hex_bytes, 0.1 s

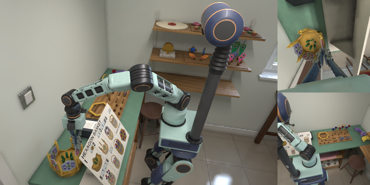R -285 779 643, 0 99 -14, 100 -1 -7, 4. Base. Camera 970, 3 55 83, 100 -6 0

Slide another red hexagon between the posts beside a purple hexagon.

81A7FE8BF800800800FFF800800800
